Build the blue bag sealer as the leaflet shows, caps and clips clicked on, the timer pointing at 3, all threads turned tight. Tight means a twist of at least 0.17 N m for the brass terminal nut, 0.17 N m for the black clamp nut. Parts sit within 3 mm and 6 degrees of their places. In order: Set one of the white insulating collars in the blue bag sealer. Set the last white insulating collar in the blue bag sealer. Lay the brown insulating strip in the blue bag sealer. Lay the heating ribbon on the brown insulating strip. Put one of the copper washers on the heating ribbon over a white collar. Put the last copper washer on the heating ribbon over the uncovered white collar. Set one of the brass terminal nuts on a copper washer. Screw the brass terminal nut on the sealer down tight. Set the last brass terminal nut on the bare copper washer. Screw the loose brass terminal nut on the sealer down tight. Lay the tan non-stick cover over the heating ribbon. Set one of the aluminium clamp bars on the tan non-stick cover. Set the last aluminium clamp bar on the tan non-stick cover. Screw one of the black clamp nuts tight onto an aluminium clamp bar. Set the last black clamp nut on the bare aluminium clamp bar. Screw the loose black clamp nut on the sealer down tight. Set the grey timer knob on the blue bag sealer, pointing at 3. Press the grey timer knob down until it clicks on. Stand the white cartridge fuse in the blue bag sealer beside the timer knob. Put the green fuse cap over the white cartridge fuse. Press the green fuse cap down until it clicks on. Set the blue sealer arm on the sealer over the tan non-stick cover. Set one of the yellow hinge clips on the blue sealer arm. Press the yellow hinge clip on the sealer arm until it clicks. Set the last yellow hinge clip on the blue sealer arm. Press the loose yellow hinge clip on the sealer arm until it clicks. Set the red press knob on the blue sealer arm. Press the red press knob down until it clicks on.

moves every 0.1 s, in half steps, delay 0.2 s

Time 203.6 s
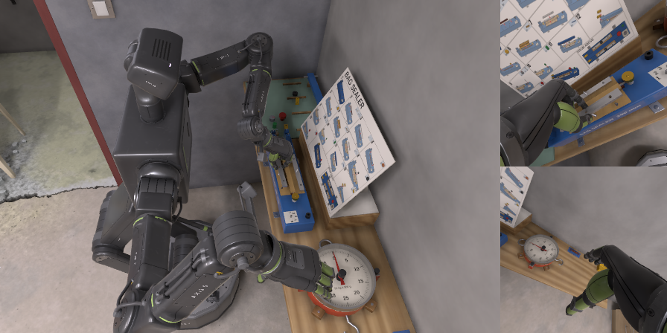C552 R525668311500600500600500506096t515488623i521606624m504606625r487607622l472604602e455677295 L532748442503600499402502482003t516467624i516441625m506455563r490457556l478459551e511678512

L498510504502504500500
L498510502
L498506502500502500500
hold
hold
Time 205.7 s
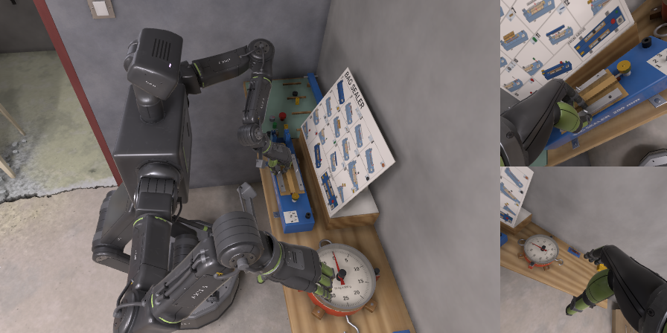C552 R525668311500600500600500506096t515488623i521606624m504606625r487607622l472604602e455677295 L532757443502600500401502485003t515467624i516441625m506455563r490457556l478459551e512683511

Lt500504500i499496500
hold
Li500498500
Lt501500500i500498500m500500501r500501501l500500501
Li500498500
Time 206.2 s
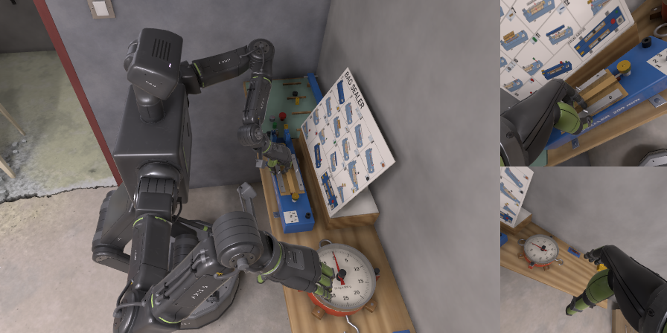C552 R525668311500600500600500506096t515488623i521606624m504606625r487607622l472604602e455677295 L532757443502600500401502485009t515471624i515438625m506455563r490457556l478459551e512683511

Lr500500501
hold
Li499498500
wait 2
L498486502i499498500e500484498
L500472504
L502456506i500499500m500500502r500501501l500501501
L501448518t499500500i500501500m500499504r500501502l500500503
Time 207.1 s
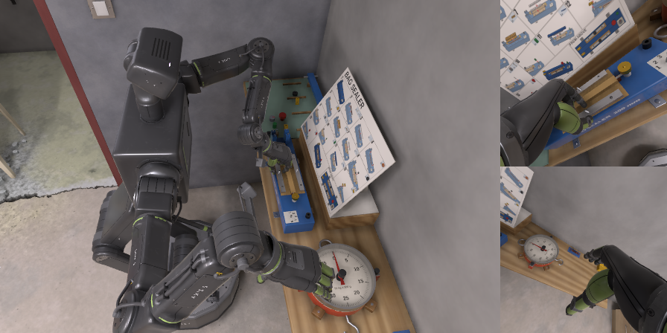C552 R525667311500600500600500506096t515488623i521606624m504606625r487607622l472604602e455676294 L532754443503600500401503485010t516470624i515435625m506455564r490457557l478458552e511681512

L506456544m500501506r500503504l501502504
L512472573m500501504r500501506l501500503
L517482593m500503505e441492583
L518484601m500501504r500500504l500500502e429492588
L516486603e423504584
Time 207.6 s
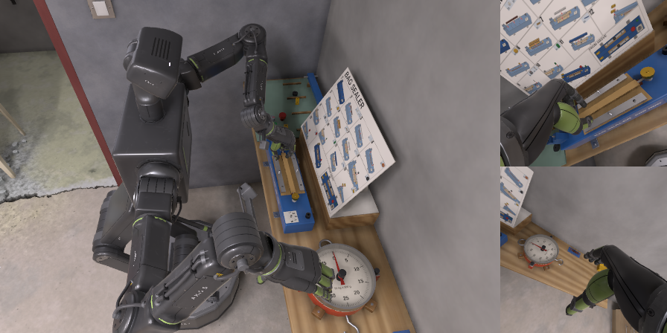C552 R525668311500600500600500506096t515488623i521606624m504606625r487607622l472604602e455677294 L535745454503600500401503485010t515471624i515435625m507456569r490460562l478460556e505676522

L516488603500498502500m500500502r500500502e420508580
L518494603m500499502l500500501e418514572
L518500605e421520558
L518506605e423524550
L518510605l501501501e425528544
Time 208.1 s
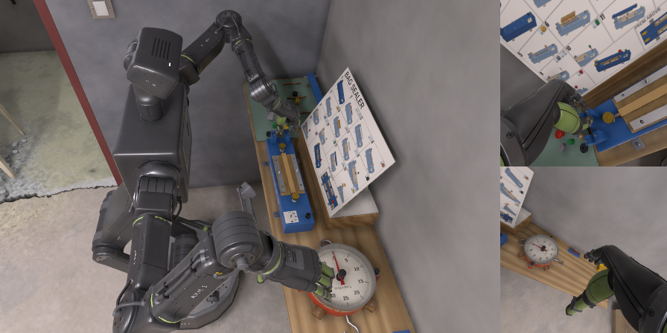C552 R525668311500600500600500506096t515488623i521606624m504606625r487607622l472604602e455677294 L540742482502600500401502484009t515471624i515436625m507457574r490460566l478460558e484677545

L518514603e432524534
L516520601500500500500e443522525
L516522601e447522521
L516524601e459518514
L516524601500500500500
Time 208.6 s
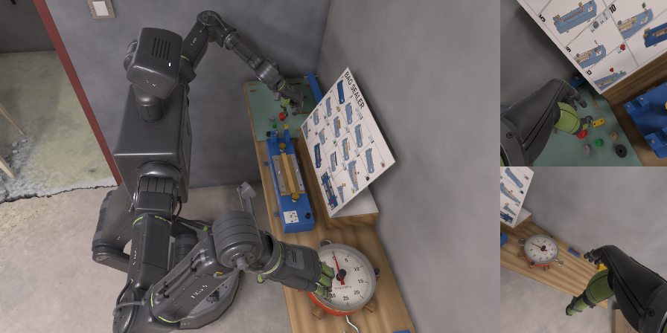C552 R525667311500600500600500506096t515488623i521606624m504606625r487607622l472604602e455677294 L546747513502600500401501485009t515471624i515436625m507456575r490460566l479461559e462685557

L518522601
L518524601
L517522599
L517522599500500500500
L519522599
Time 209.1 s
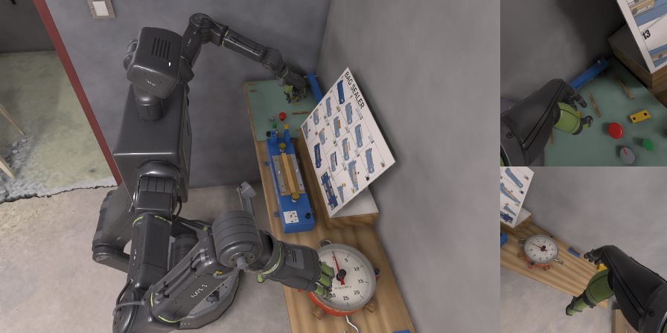C552 R525668311500600500600500506096t515488623i521606624m504606625r487607622l472604602e455677294 L551753538501600499401501485009t515471624i515436625m507456575r490460566l479461559e456688558

L517522597
L515522591e522498493
L512522573502500500500
L509520549
L503524524
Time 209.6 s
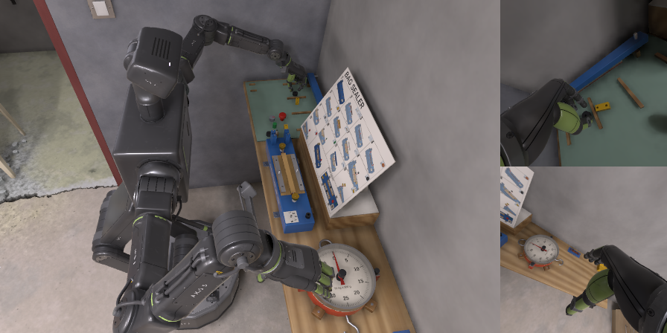C552 R525668311500600500600500506096t515488623i521606624m504606625r487607622l472604602e455677294 L557761566501600499401501484009t515471624i515436625m507456575r490460566l479461559e460690557

L500524508
L498514500
L498504498
hold
hold
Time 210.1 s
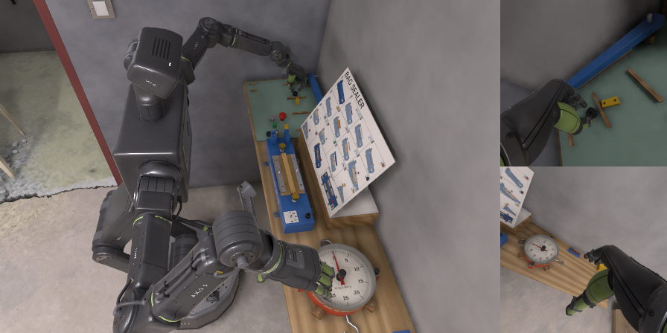C552 R525667311500600500600500506096t515488623i521606624m504606625r487607622l472604602e455677294 L558766569501600500401501484009t515471624i515436625m507456575r490460566l479461559e463691557

hold
hold
Lt500507500i500493500
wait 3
Lt500501500
hold
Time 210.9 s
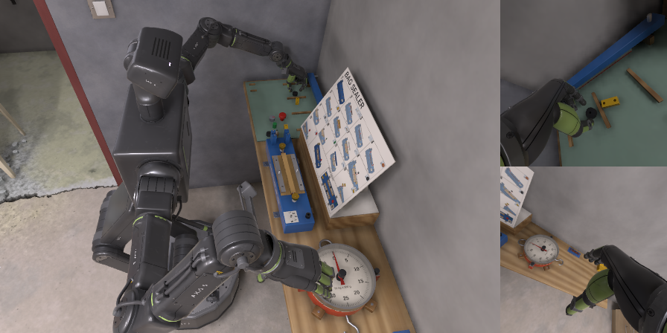C552 R525668311500600500600500506096t515488623i521606624m504606625r487607622l472604602e455677294 L558766569501600500401501484019t515477624i515429625m507456575r490460566l479461559e463691557

L498502498
L498510496
L498516496
L498518498
L498512500498500500500
L498504500
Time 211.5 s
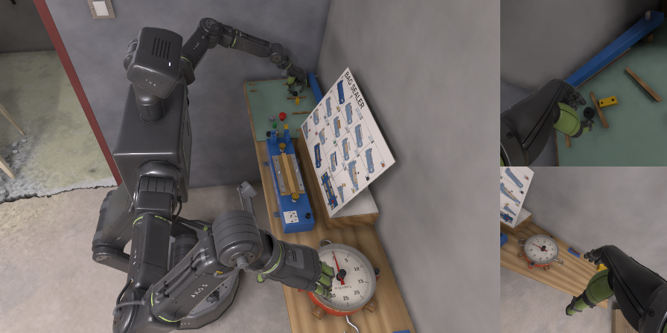C552 R525668311500600500600500506096t515488623i521606624m504606625r487607622l472604602e455677294 L558769568501600500401501484020t515478624i515429625m507456575r490460566l479461559e464692556

hold
hold
hold
Lt500495500i500504500
hold
Lt500495500i500504500
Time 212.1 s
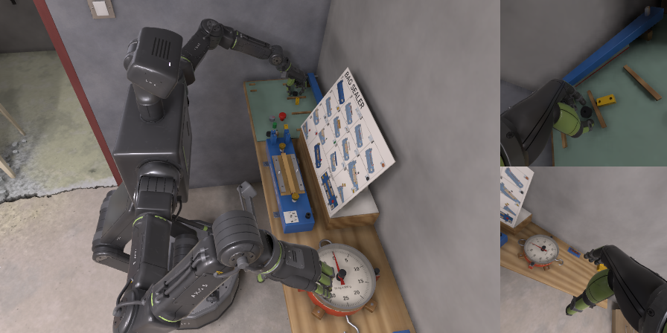C552 R525668311500600500600500506096t515488623i521606624m504606625r487607622l472604602e455677294 L558770568501600499401501484020t515478624i515429625m507456575r490460566l479461559e464693556

Lt500496500i500504500
Lt500496500i500504500
Lt500496500i500505500
Lt500497499i500503499
Lt501493498i501507498m500500497r500500498l500500499
Lt501488496i502511496r500500497l500500497
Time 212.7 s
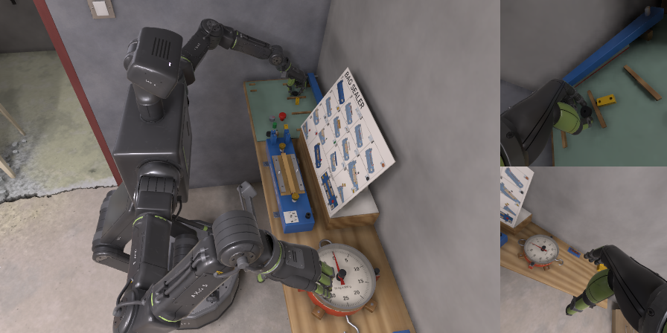C552 R525668311500600500600500506096t515488623i521606624m504606625r487607622l472604602e455677294 L558770568501600499401501484011t515471625i515434626m507456575r490460566l479461559e464693556

Li502511497m500500497l501500497
Lt501488497i502512497m500500497r500500497
Lt500494499i500507499m500500497r500500497l501499498
Lm500500497l500500498
Lm500500497r500500497l500500498
Lt501492498m500500497l500500498
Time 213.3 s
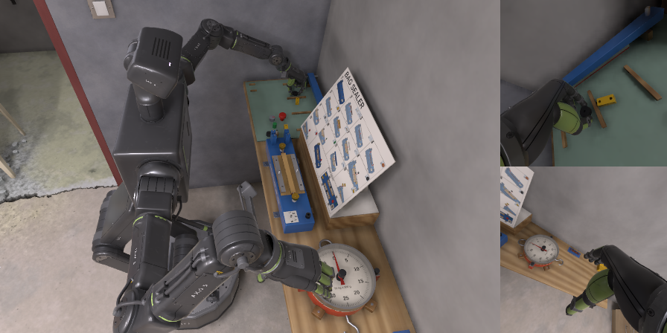C552 R525668311500600500600500506096t515488623i521606624m504606625r487607622l472604602e455677294 L558770568501600499401501484009t515470624i515436625m507456569r490460561l479460555e464693556

L498492500
L498482500m500500497r499499498l500499498
L496470494
L497460482500498500500
L496458456500496500500i501507498r500499499l500499499
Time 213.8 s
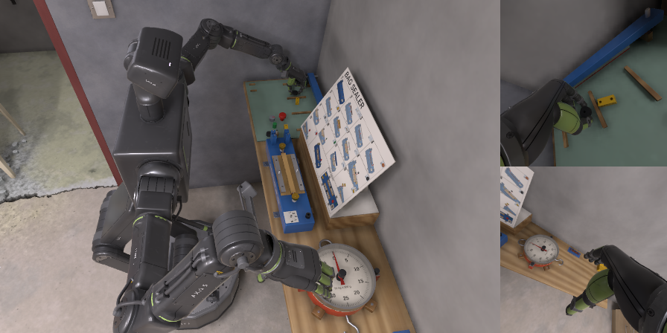C552 R525668311500600500600500506096t515488623i521606624m504606625r487607622l472604602e455677294 L557768568501600499401501484009t515470624i515436626m507456565r490459558l479460552e463692557

L494462428500492500500
L491462407500488500500
L492462399500486500500t501491498i502509498m500499499r500499499
L492460397500486500500t501489497i502510497
L492462397500486500500t501487496i502512496r500499499
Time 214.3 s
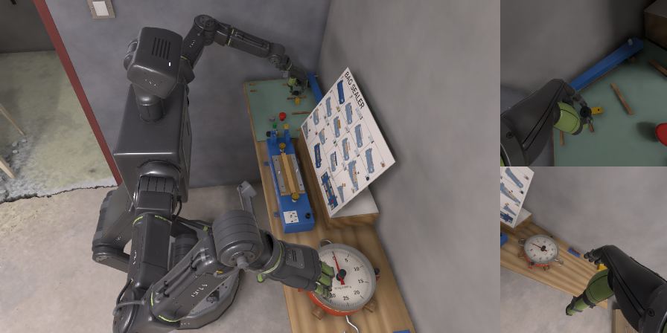C552 R525667311500600500600500506096t515488623i521606624m504606625r487607622l472604602e455677294 L556759553501600499402501479009t515470624i515436625m507456564r490458557l478459551e459689558

L494462397498488500500t501486496i502514496
L494462397498488500500t501485495i502515495
L492464397500486500500t502484495i502516495
L492468395500486500500t502483495e557474475
L492472395498488500500t502484495e566470466
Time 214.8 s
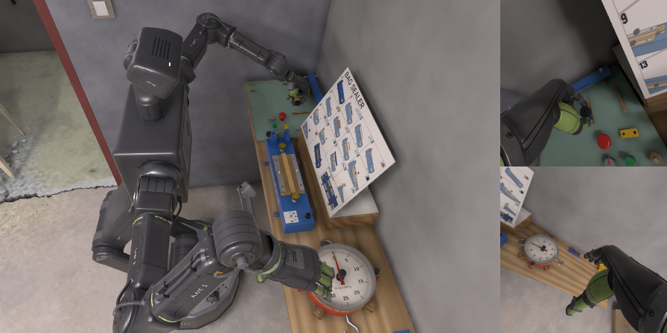C552 R525668311500600500600500506096t515488623i521606624m504606625r487607622l472604602e455677294 L554748525502600499406501467009t515470624i516436625m507455563r490457556l478459551e464686556

L492476395498488502500e570468458
L492484393500486502500
L492490391500486500500
L490496391498488500500
L492502393498488500500e578486422
